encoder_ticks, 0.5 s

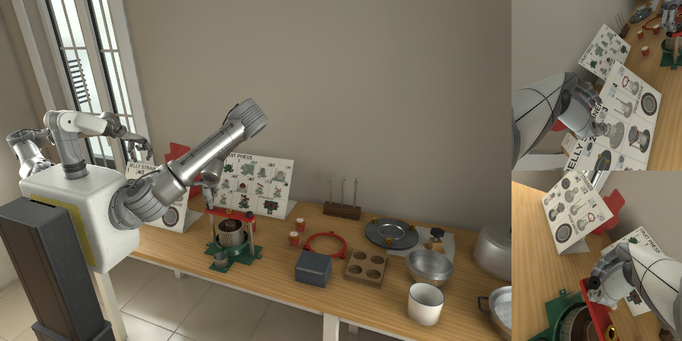R joints 114 60 -125 120 -120 21 -118, 520 -128 223, 0 0 -100, 74 67 0, 27, tips 15 29 134, 26 72 135, 7 72 135, -11 43 71. L joints 61 85 -51 121 90 -56 14, 605 310 342, 0 0 -100, -78 63 0, 42, tips 14 -22 134, 25 -80 135, 7 -80 135, -11 -43 71. Torso joints 780. Base. Camera -559 -941 995, 80 43 -43, 45 -89 -6
3349,2728,623,3415,683,2287,707,27,15,29,134,26,72,135,7,72,135,-11,43,71,2741,3016,1472,3425,3067,1409,2210,42,14,-22,134,25,-80,135,7,-80,135,-11,-43,71,780,0,0,2048

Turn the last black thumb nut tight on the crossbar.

3260,2712,796,3481,602,2643,1067,7,16,49,129,24,62,133,7,64,132,-11,43,65,2742,3017,1472,3423,3070,1408,2208,42,13,-21,134,25,-80,135,7,-80,135,-11,-44,71,779,0,0,2048
